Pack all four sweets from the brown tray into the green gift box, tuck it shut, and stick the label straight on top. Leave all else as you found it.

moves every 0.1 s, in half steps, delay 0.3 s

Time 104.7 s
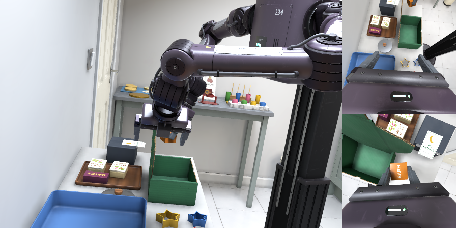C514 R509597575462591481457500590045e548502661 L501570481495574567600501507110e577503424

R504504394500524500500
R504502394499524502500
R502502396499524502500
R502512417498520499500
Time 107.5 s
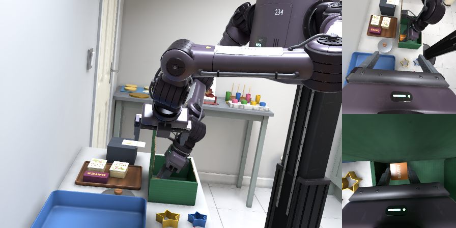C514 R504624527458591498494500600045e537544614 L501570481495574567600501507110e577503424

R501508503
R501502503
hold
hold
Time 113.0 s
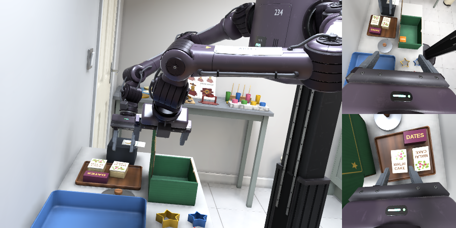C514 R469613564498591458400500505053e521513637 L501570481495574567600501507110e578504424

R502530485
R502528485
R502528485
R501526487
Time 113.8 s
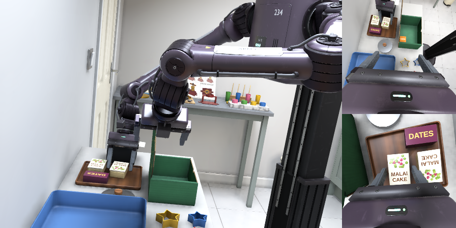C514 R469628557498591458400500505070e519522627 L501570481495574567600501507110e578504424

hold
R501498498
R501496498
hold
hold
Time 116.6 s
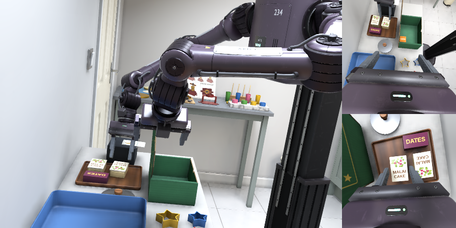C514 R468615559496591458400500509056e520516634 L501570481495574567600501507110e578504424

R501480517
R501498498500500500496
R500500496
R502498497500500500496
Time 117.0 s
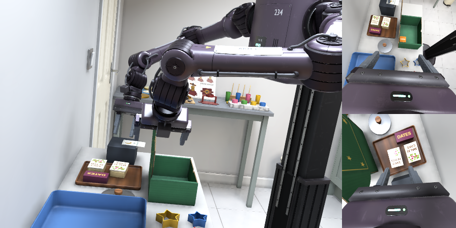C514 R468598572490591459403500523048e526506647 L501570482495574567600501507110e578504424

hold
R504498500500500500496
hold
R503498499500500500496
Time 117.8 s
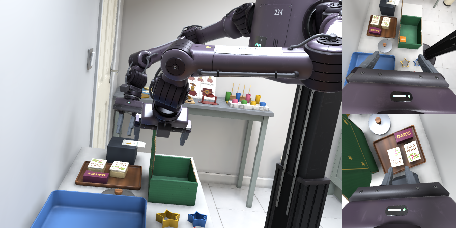C514 R468598572490591459403500524032e526506647 L501570481495574567600501507110e578504424

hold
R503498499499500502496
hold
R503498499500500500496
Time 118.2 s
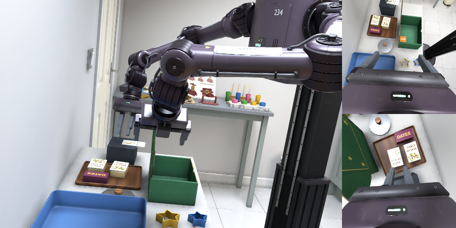C514 R468598572490591459403500524024e526506647 L501570481495574567600501507110e578504424

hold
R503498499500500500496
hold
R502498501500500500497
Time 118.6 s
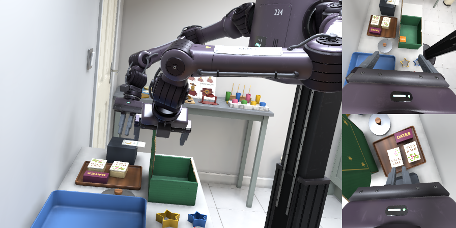C514 R468598572490590458403500524016e526506647 L501570481495574567600501507110e578504424

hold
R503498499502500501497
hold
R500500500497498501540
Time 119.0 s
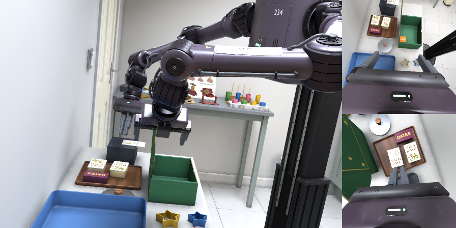C514 R468598572490590458403500524008e526506647 L501570481495574567600501507110e578504424

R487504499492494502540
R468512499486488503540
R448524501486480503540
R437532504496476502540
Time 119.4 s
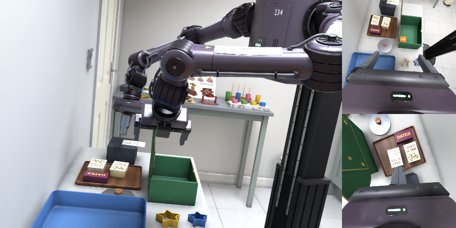C514 R467598572490590458403500523000e526506647 L501570481495574567600501507110e578504424

R445530506514480499540
R458522507526484500537
R471514508526488500500
R483508508520492498500
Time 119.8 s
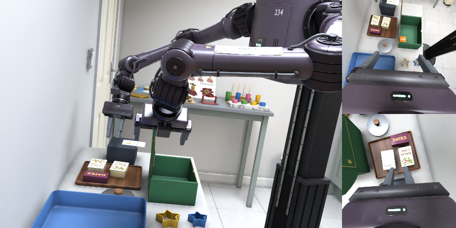C514 R456603572495587450400500509033e520510638 L501570482495574567600501507110e577504424

R494502506512496500500
hold
hold
hold
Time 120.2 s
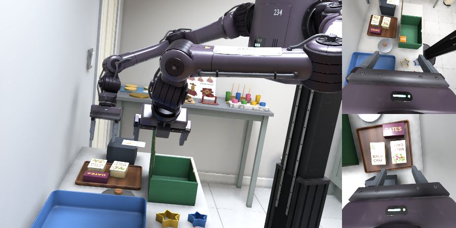C514 R449608574501594466400500499070e511511625 L501570481495574567600501507110e578504424

hold
hold
R504498498
hold
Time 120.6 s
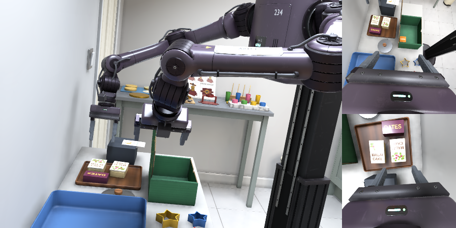C514 R448608574500595467400500499070e511511624 L501570481495574567600501507110e578504424

R504498498
hold
hold
R504500498
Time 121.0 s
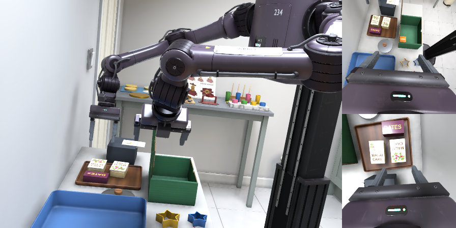C514 R448608574500595467400500499070e511511624 L501570481495574567600501507110e578504424

R504510482496500500500
R505522465491502499500
R505530456488502500500
R504532455487500502500
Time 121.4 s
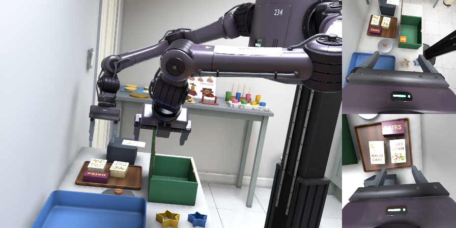C514 R448608573500594467400500499070e510511624 L501570481495574567600501507110e578504424

R504530463490500501500
R504526474
R503524483
R503524488
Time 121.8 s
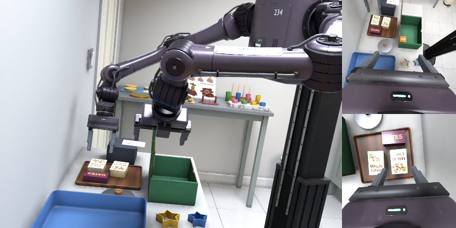C514 R449616564500591459400500499070e510515618 L501570481495574567600501507110e578504424

R505524489
R504524486
R504524486
R505520489
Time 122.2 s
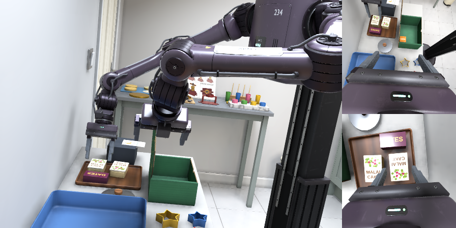C514 R449622560500591458400500499070e510519611 L501570481495574567600501507110e578504424

R504510493
hold
hold
hold
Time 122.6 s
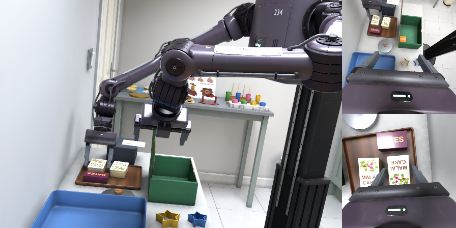C514 R449627557500591458400500499070e509521603 L501570481495574567600501507110e578504424

R506498501
R506498501500500500496
hold
hold
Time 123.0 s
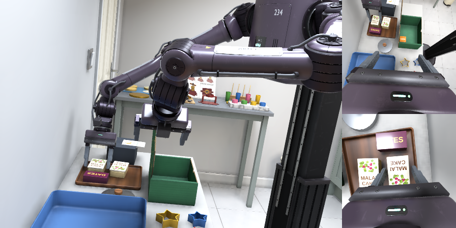C514 R448627557500591458400500499070e509521602 L501570481495574567600501507110e578504424

hold
hold
R506496501500500500496
hold
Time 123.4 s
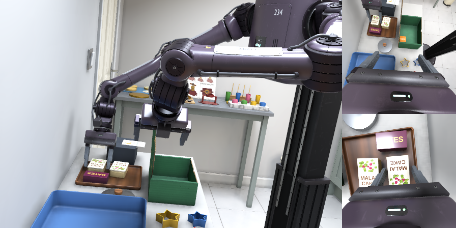C514 R448628557500591458400500499067e509521601 L501570481495574567600501507110e578504424

R504496500500500500496
hold
R507496500500500500496
hold
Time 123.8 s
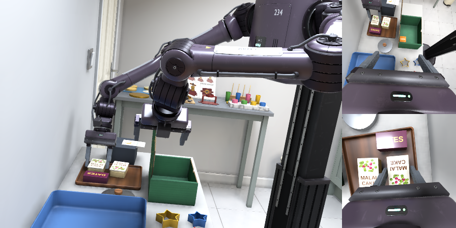C514 R448628557500591458400500499058e509521601 L501570481495574567600501507110e578504424

R506496501499500502496
hold
hold
R506492501
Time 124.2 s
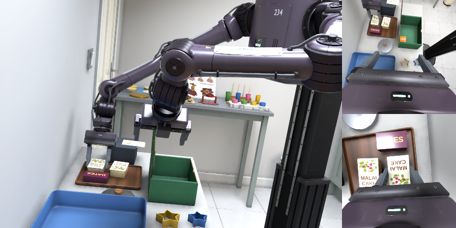C514 R448628557500591458400500499056e509521601 L501570481495574567600501507110e578504424

R507472500
R505446503500502500500
R506424513500504500500
R510412525498508499500
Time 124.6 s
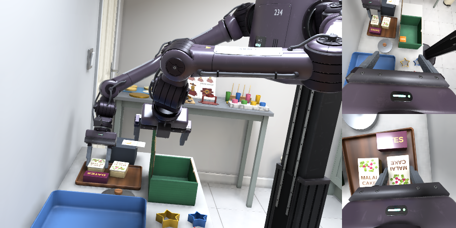C514 R449627557500591458400500499056e509521603 L501570481495574567600501507110e578504424

R514412539498514499500e515464579
R514412551500518500500
R515412556500520500500
R517414557498522499500
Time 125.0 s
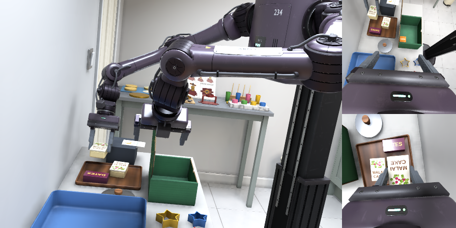C514 R449610561498591458400500505056e511516619 L501570481495574567600501507110e578504424

R518416558498522499500
R522418560500524500500
R534426563500526500500
R548438564500528500500
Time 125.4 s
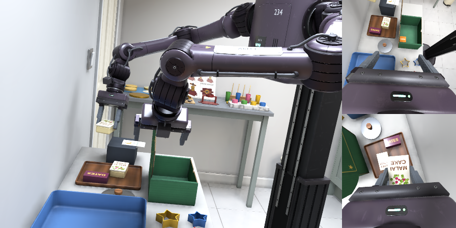C514 R452591574491591459402500521056e519507639 L501570481495574567600501507110e578503424

R565462563500530500500
R579484558498530499500
R587506546498528499500
R589524538500526500500
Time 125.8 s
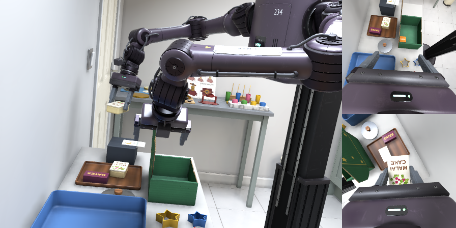C514 R460576588482591462409499542056e531495654 L501570482495574567600501507110e578503424

R590538529500524500500
R589544524500524500500
R590546513500524500500
R592546500500526500500
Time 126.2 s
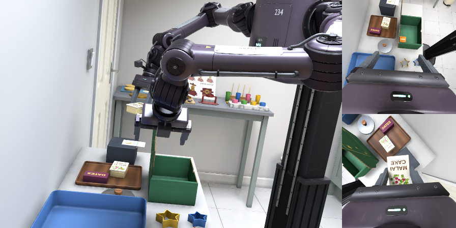C514 R479579599474591466420500560056e545477663 L501570482495574567600501507110e577503424

R586542475500530500500
R578538454500532500500
R564532434500530500500
R550522418500528500500
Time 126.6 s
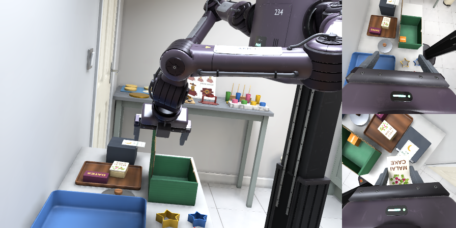C514 R499590601468591472434500575056e549470664 L501570482495574567600501507110e577503424

R536514407500526500500
R524508402500524500500
R518504401500522500500e455608454
R518504401502520501500
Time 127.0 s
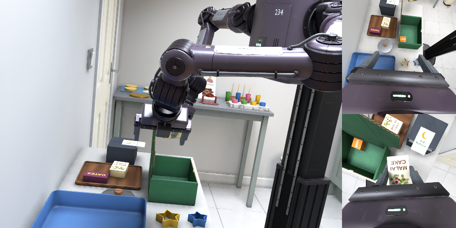C514 R512596585463591480453501588056e544483662 L501570481495574567600501507110e577503424

R517504400502520501500
R517504400500522500500
R515504399499522502500
R518506401499522502500
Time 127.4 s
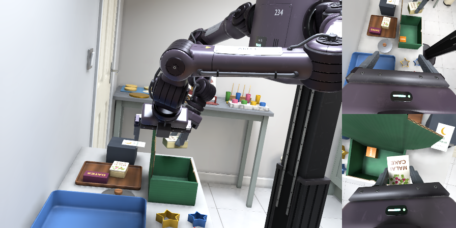C514 R516598562460591487469500595056e535507653 L501570481495574567600501507110e577504424

R520504402500522500500
R519506408500520500500
R512520437500514500500
R507532469
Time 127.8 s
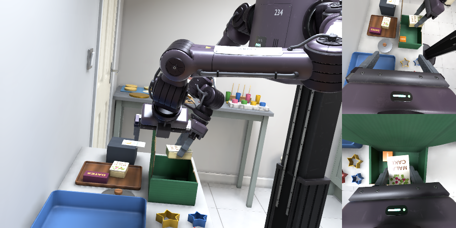C514 R519599540458591494486500599056e540537631 L501570481495574567600501507110e577504424

R502524492
R501508503498500499500
hold
hold
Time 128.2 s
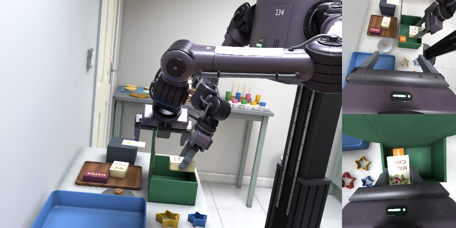C514 R521604528458591498494499600056e542546615 L501570481495574567600501507110e577504424

hold
hold
hold
hold
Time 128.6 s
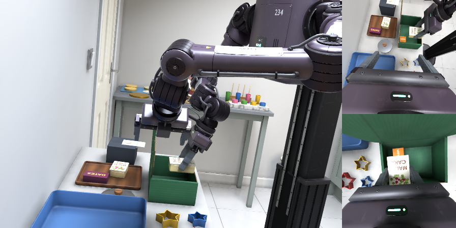C514 R521605528458591498494500600056e541546615 L501570481495574567600501507110e577504424

R501498503
hold
hold
R501500503
R501512503
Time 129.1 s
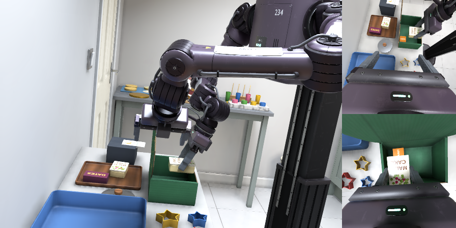C514 R521605528458591498494500600056e541546615 L501570481495574567600501507110e577504424

R503536502
R503552502499502502500
R501556505
R501552505
R502546504
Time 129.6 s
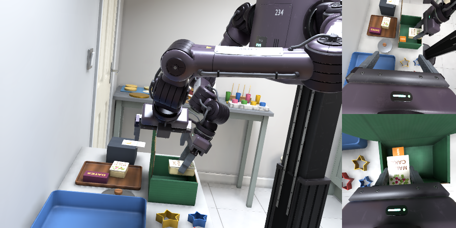C514 R521609528458591498494500600056e537544615 L501570481495574567600501507110e577504424

R502538501
R502530501
R502524501
R501520503
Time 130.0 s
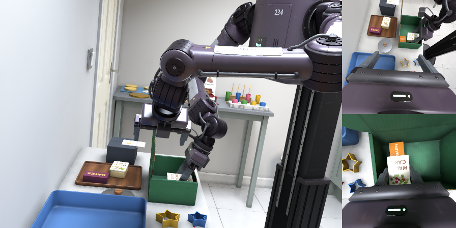C514 R521621529457590498495500600056e529540611 L501570481495574567600501507110e577504424

R499514502
hold
hold
hold
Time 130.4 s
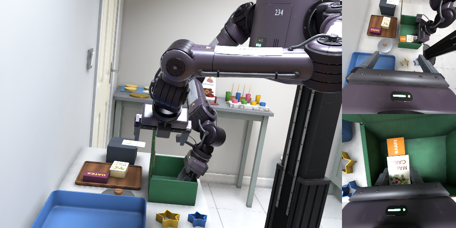C514 R521627529458591498495500600056e527539608 L501570481495574567600501507110e577504424

hold
R503500502500500500510
R502500501500500500507
R502498501e494498494
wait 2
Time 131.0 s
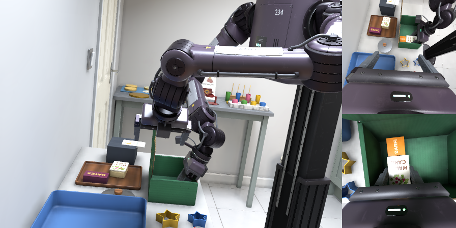C514 R521628529458591498495500600056e527539608 L501570481495574567600501507110e577504424

hold
R501496503
R502476501
R503454502
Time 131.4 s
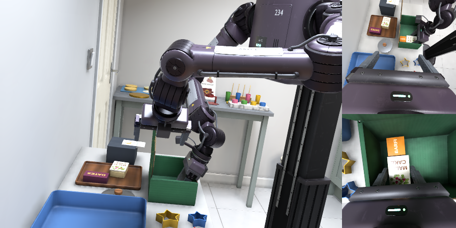C514 R521628529458591498495500600063e526539607 L501570481495574567600501507110e577504424

R508436502
R509424505
R508416517499496502500
R504416535499492502500
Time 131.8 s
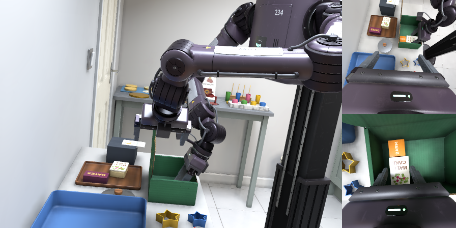C514 R521623529458591498495500600063e528539610 L501570481495574567600501507110e577504424

R488438563500486504500
R474466585499478506500
R466480594499474506500
R467484597500474504500e438350591
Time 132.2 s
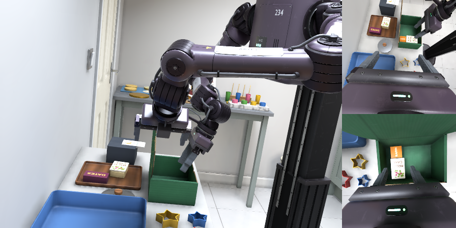C514 R522605532458591496492501600063e538542620 L501570481495574567600501507110e577504424

R470486599498476503500e484356591
R473484598497476505500
R474480597497476505500
R472482595497476505500
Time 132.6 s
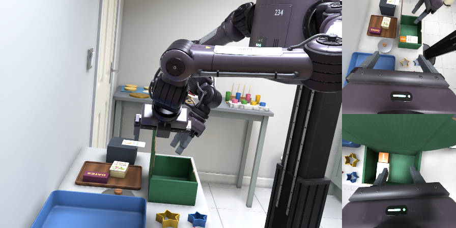C514 R515599552455589487474501596063e526517640 L501570481495574567600501507110e577504424

R469484596497474505500
R463484595499472506500
R459486587499470506500
R455488578498468503500
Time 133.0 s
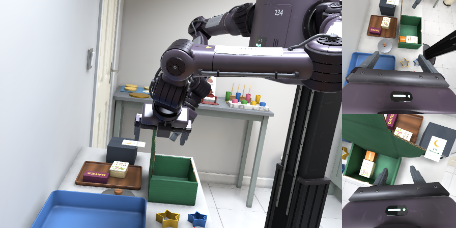C514 R508595573456587477456502590063e537493658 L501570481495574567600501507110e578504424

R450492559498466503500
R448496536501466503500
R445504509502466501500
R441510485502464501500
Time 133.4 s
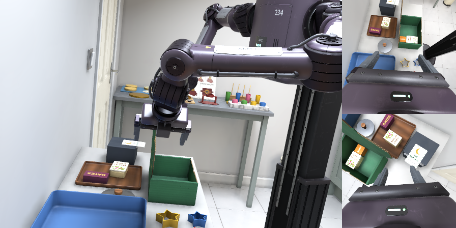C514 R499592593459585465437501577063e551478665 L501570482495574567600501507110e577504424

R440514461504464500500
R440518440507466500500
R443520425507470500500
R448522417505474499500e413552442
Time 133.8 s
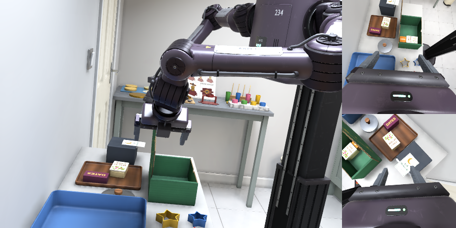C514 R486593596469584456418500557063e547481664 L501570482495574567600501507110e577504424

R452522414507476497500
R452522414508476498500
R454524414505476499500
R453522415505476499500
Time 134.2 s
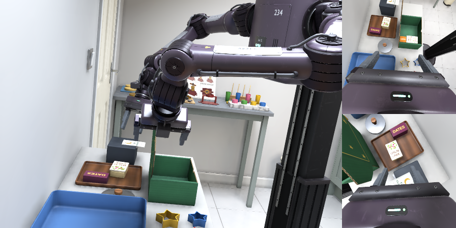C514 R472598581481586453407499536063e531492654 L501570481495574567600501507110e577504424

R452522417505476499500
R454522418505476499500
R465518434505480499500
R474510454504488500500
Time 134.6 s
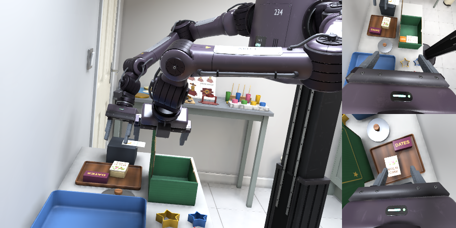C514 R461604561492589455401499517063e514501637 L501570481495574567600501507110e578503424

R489504477502494501500
hold
hold
hold
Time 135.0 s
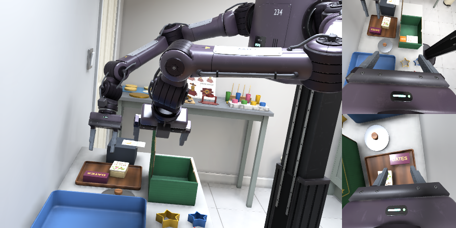C514 R452608546499590457400500502063e505506616 L501570481495574567600501507110e578503424

R502512497500500500531
R502524489
R502528485
R503528488
